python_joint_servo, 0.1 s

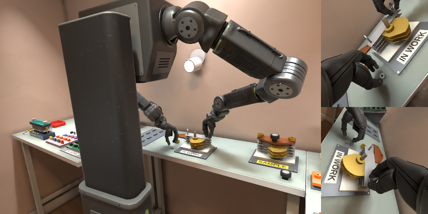R joints 24 55 -65 109 45 -34 1, 394 -160 79, 0 0 -100, 61 79 0, 7, tips 13 29 104, 20 49 105, 5 48 105, -8 36 48, -18 35 44. L joints 59 24 -125 107 0 -62 104, 350 23 39, 0 0 -100, -92 39 0, 24, tips 13 -21 104, 20 -58 105, 5 -58 105, -8 -34 55, -18 -33 50. Torso joints 883. Base. Camera -497 -403 425, 85 48 -20, 47 -88 -8
right.servo_j([0.421, 0.959, -1.141, 1.894, 0.786, -0.600, 0.022])
right.gripper.move(0.007)
right.move_thumb(0.013, 0.029, 0.104)
right.move_index(0.020, 0.049, 0.105)
right.move_middle(0.005, 0.048, 0.105)
right.move_ring(-0.008, 0.036, 0.048)
right.move_little(-0.018, 0.035, 0.044)
left.servo_j([1.035, 0.411, -2.183, 1.861, 0.006, -1.090, 1.819])
left.gripper.move(0.024)
left.move_thumb(0.013, -0.021, 0.104)
left.move_index(0.020, -0.058, 0.105)
left.move_middle(0.005, -0.058, 0.105)
left.move_ring(-0.008, -0.034, 0.055)
left.move_little(-0.018, -0.033, 0.050)
torso.move(0.883)
base.move(0.000, 0.000, 0.000)

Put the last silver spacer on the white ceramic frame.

right.servo_j([0.420, 0.960, -1.141, 1.893, 0.787, -0.599, 0.021])
right.gripper.move(0.000)
right.move_thumb(0.013, 0.036, 0.102)
right.move_index(0.020, 0.045, 0.104)
right.move_middle(0.005, 0.046, 0.104)
right.move_ring(-0.008, 0.036, 0.047)
right.move_little(-0.018, 0.035, 0.043)
left.servo_j([1.022, 0.405, -2.183, 1.835, -0.004, -1.077, 1.823])
left.gripper.move(0.026)
left.move_thumb(0.013, -0.020, 0.105)
left.move_index(0.020, -0.058, 0.106)
left.move_middle(0.005, -0.058, 0.106)
left.move_little(-0.018, -0.033, 0.049)
